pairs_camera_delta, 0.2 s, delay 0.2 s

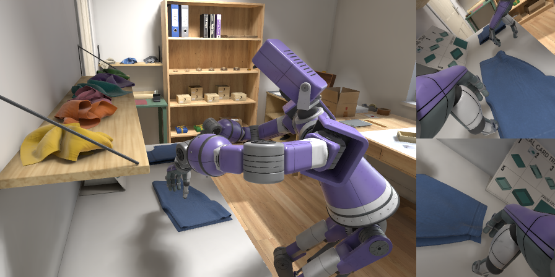R -86 142 1369, -1 94 33, -99 3 -13, 58, tips 15 11 124, 21 84 125, 4 83 125, -13 84 121. L -98 189 1067, -2 94 34, 49 30 -82, 48, tips 15 -15 124, 21 -78 125, 4 -78 126, -12 -78 121. Base. Camera 1460, 2 -94 -33

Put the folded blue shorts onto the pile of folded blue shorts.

R: position x=+26 y=+2 z=-43 rotation rx=-0.3 ry=+13.3 rz=+4.7 grip=+1 thumb thumb_x=+0 thumb_y=+0 thumb_z=+0 index index_x=+0 index_y=+0 index_z=+0 middle middle_x=+0 middle_y=+0 middle_z=+0 ring ring_x=+0 ring_y=+0 ring_z=+0 | L: position x=+0 y=+0 z=+0 grip=-1 thumb thumb_x=+0 thumb_y=+0 thumb_z=+0 index index_x=+0 index_y=-1 index_z=+0 middle middle_x=+0 middle_y=+0 middle_z=-1 ring ring_x=-1 ring_y=+0 ring_z=+1 | base forward=+0 left=+0 turn_left=+0.0
